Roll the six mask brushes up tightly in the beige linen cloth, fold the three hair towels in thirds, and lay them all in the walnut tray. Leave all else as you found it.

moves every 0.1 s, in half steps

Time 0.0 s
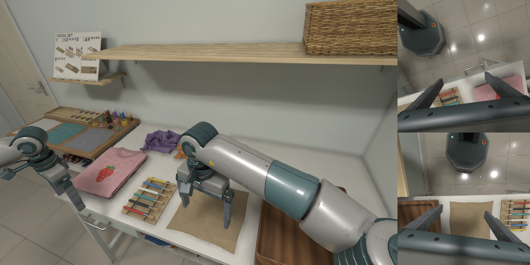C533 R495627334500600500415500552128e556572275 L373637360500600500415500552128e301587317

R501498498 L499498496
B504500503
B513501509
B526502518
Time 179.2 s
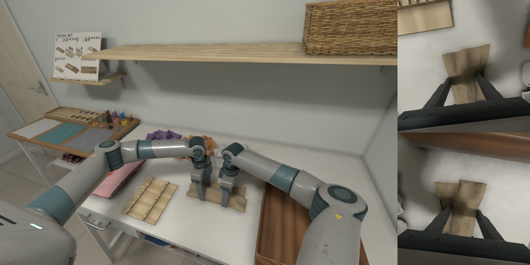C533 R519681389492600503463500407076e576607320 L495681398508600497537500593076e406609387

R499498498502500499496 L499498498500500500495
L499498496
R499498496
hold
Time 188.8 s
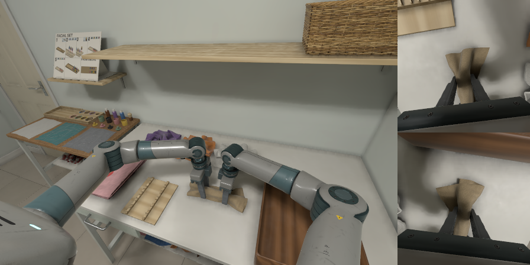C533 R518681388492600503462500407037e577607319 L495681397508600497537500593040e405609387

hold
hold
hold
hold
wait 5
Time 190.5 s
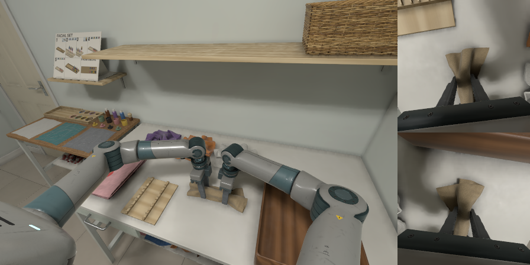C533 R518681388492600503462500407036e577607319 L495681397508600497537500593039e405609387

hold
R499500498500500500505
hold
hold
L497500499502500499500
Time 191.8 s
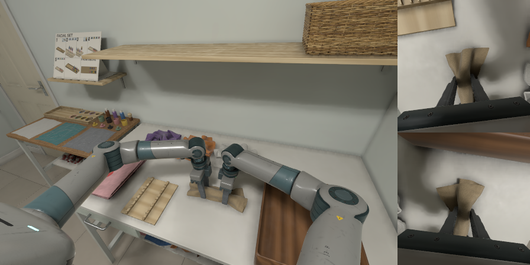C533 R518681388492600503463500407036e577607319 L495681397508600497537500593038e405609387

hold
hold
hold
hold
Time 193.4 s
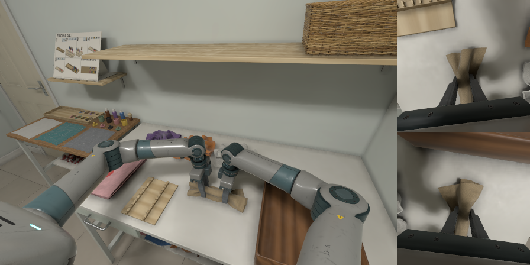C533 R518680388492600503462500407032e577606319 L495680397508600497537500593032e405609387

R500500500500500500505 L500500500500500500505
R500500500500500500505 L500500500500500500505
R499500498500500500505 L500500500502500499505
hold
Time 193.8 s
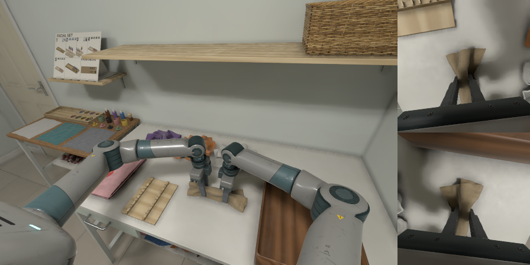C533 R518680388492600503463500407029e577606319 L495680397508600496538500593027e405609387

R499502498500500500505 L499502498500500500505
hold
hold
R499502498500500500505
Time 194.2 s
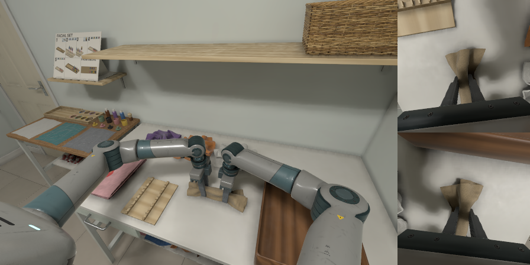C533 R518680388492600503463500407028e577606319 L495680397508600497538500593027e405609387

hold
hold
R499502498500500500505 L499502498500498500505
R499502498500500500505
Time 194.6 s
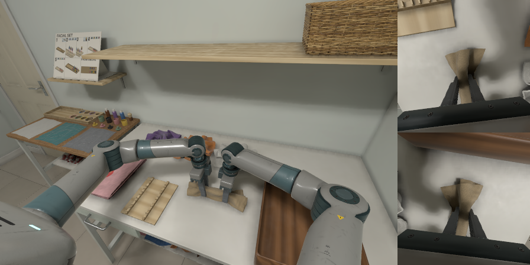C533 R518680387492600503463500407027e577606319 L495680397508600496538500593026e405609387

hold
hold
hold
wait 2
R499500498500500500509 L499500498500500500509
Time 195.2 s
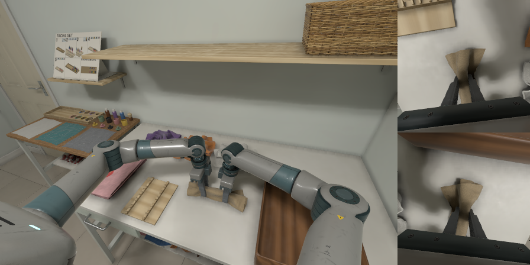C533 R518680388492600503463500407026e577606319 L495680397508600497537500593026e405609387

hold
R499502498 L499502498
R499504498 L499504498
R499506498 L499506498
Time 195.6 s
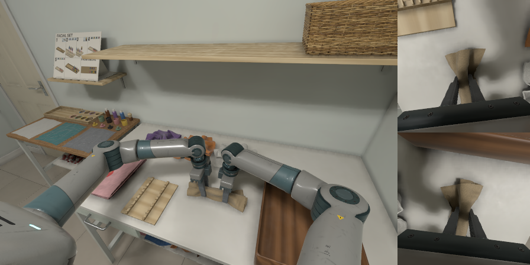C533 R518680388492600503463500407027e577606319 L495680397508600496537500593027e405609387

hold
R500508500 L498508501
hold
L498508501500500500509
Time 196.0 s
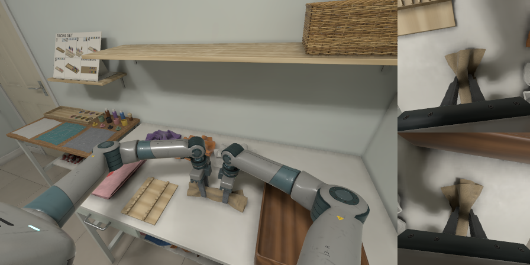C533 R518681388492600503463500407027e577607319 L495681397509600496537500593027e405609387

hold
R499502498
L499504498
hold
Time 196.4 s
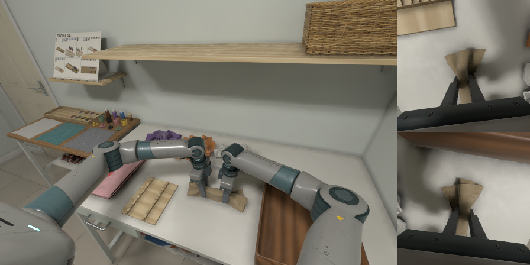C533 R518681388492600504463500407027e577607319 L495681397509600496537500593027e405610387

hold
hold
hold
hold
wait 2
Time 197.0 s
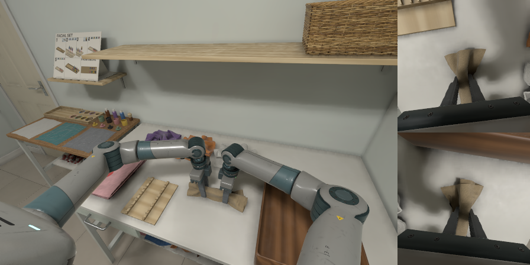C533 R518681388492600503463500407027e577607319 L495681397509600496537500593028e405610387

hold
hold
hold
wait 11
R497502499500500500504 L497502499501500502504
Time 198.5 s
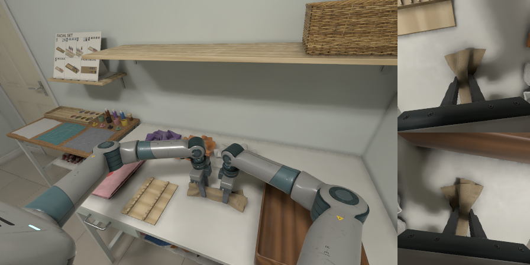C533 R518681388492600503463500407027e577607319 L495681397509600496537500593027e405610387

hold
hold
L499502498
hold
hold
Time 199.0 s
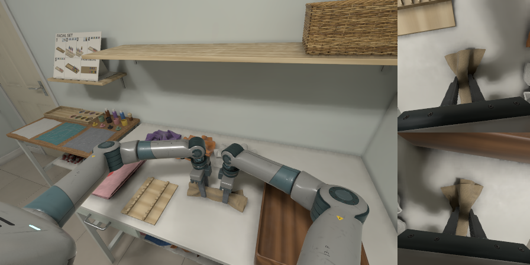C533 R518681388492600503463500407027e577607319 L495681397508600497537500593027e405610387

hold
R499500498 L499500498
R499496498 L499496498
R499492498 L499492498
R499488498 L499488498
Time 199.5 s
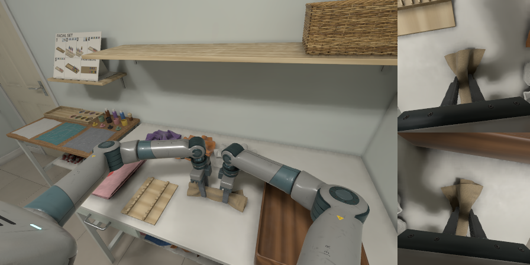C533 R518681388492600503463500407027e577607319 L495681397508600497537500593027e405609387

R499486498 L499484498
R499484498 L499482498
R500484500500500500504 L500482500501500497504
R498484501500500500504 L500484500500500500504
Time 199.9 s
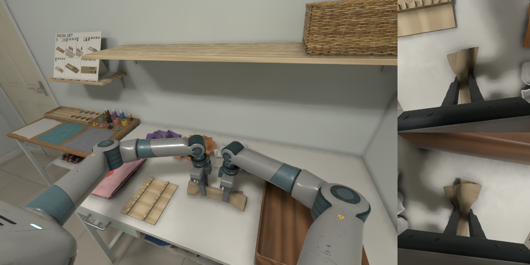C533 R518679388492600503463500407025e577606319 L495679397508600497537500593024e405608387

R497484499 L499484498
R497486499 L499486498500500500500
R499490498 L499490498
L499494498
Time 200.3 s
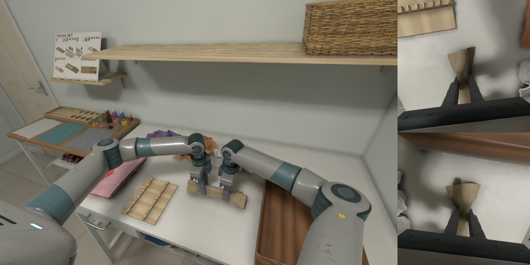C533 R518677388492600503463500407024e577605319 L495677397508600497537500593024e405607388

hold
hold
hold
hold
hold
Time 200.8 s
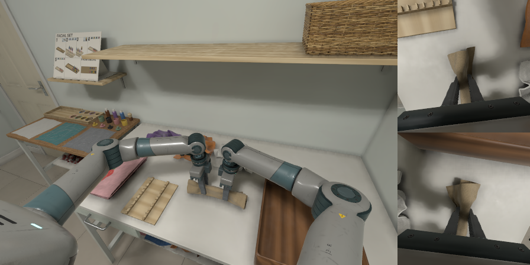C533 R518677388492600503463500407024e577605319 L495677397508600497537500593024e405607388

hold
hold
R499488498e496486506 L499488498
R499476498e496484506 L499476498
R499462498e498476505 L499462498
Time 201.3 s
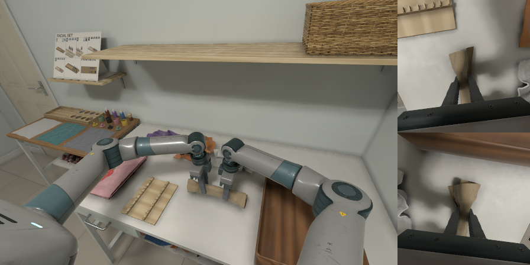C533 R518675388492600503463500407024e577603319 L495675397508600497537500593024e405606388

R499456496 L499456496
R499450498 L499450496e503470503
R499446498 L499446498
R499442498 L499442498
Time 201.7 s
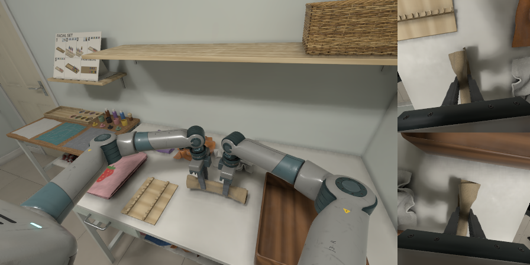C533 R518667388492600503463500407024e578599319 L495667397508600497537500593024e405602388

R499440498 L499440498
R499440498 L499438496
R499438498 L499436498
R499438498 L499438498
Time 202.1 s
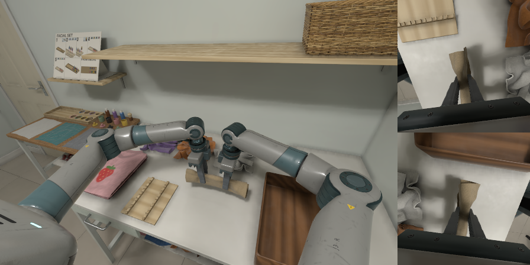C533 R518657388491600503463500407024e578594319 L495657397508600497537500593024e405596389

R499440498 L499442498
R499444498 L499446498
R497450499 L499450496
R497456499 L499454498
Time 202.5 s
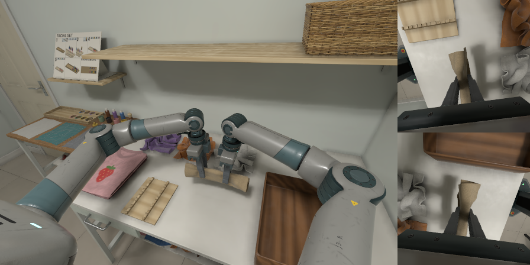C533 R518648388492600503463500407024e577589320 L495648397508600497537500593024e405592389

R497462499 L499462498
R499474496 L499474496
hold
hold
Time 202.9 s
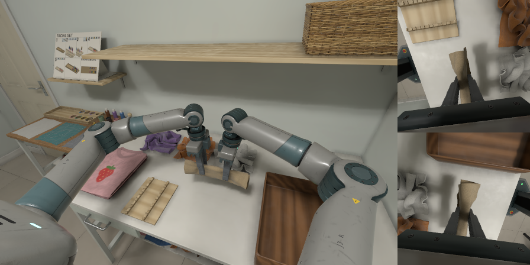C533 R518645388492600503463500407024e577587320 L495645397508600497537500593024e406589388

hold
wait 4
B501500498
B503500495
B505501492
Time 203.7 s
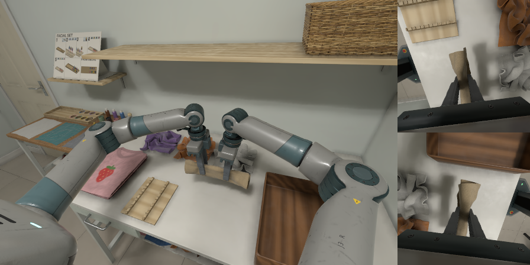C533 R519644387492600503462500407024e578587319 L496644397508600497538500593024e407589389

B507501490
B508501488
B509501486
B509501485
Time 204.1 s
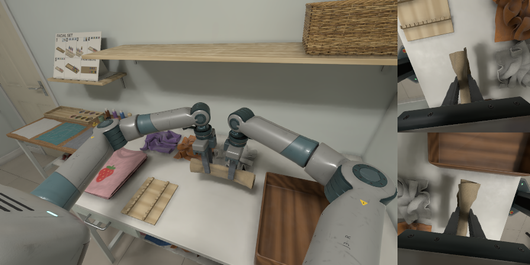C533 R525645388492600503459500409024e581587318 L502645399508600497541500591024e412589393

B510501484
B511501483
B511501483
B510501483
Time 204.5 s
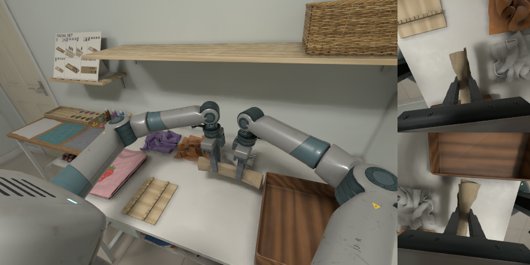C533 R533645388492600504455500411024e586587316 L510645400508600496545500589024e421589399

B510501484
B510501485
B509501487
B507501489
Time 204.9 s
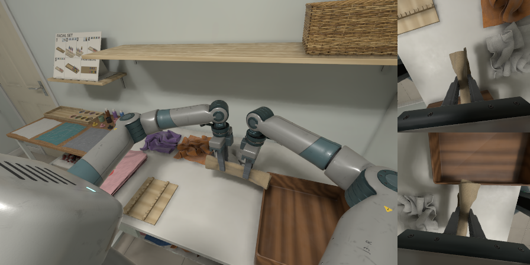C533 R540645388492600504451500413024e590587313 L518645401507600496549500587024e429589404

B506501490
B504500493
B503500495
hold
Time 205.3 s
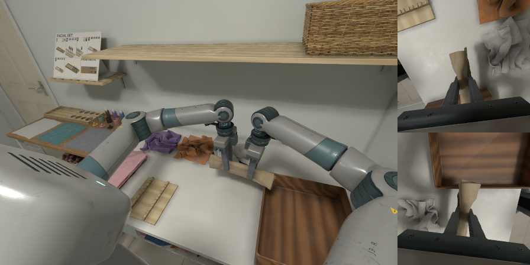C533 R544645388492600504449500414024e592587312 L522645401507600496551500586024e433589406

B501500498
B502500496
B505501493
B507501490
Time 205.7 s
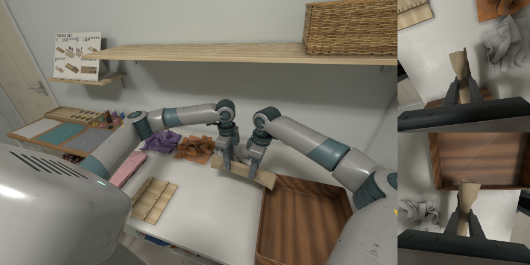C533 R545644388492600505448500414024e593587311 L524644401508600496552500586024e435589407

R500500500500502500500 B508501487
B509501485
L500496496500502500500 B510501484
B511501484
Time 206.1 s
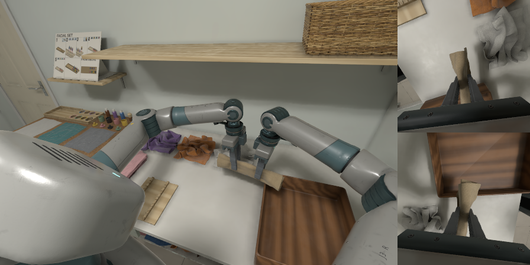C533 R552645387493600505445500417024e596587309 L531645401507600495555500583024e442589411

B510501484
L499498498 B510501484
B509501485
B508501488
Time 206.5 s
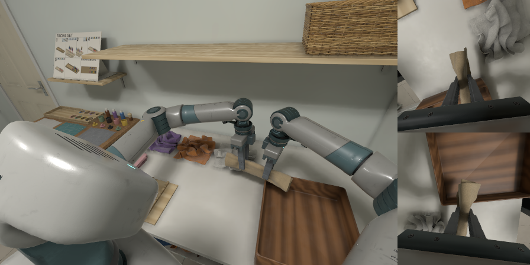C533 R560645386493600505441500419024e600587306 L540645401507600495559500581024e451589415

B506501490
B504501493
hold
hold
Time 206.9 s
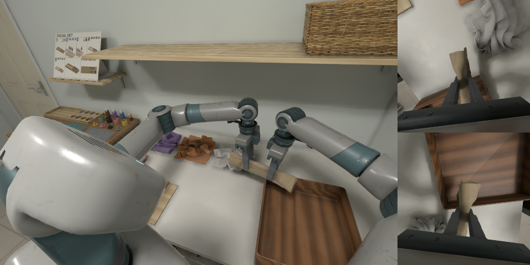C533 R563645386493600505439500421024e602587304 L543645401507600495561500579024e455589417

hold
hold
hold
hold
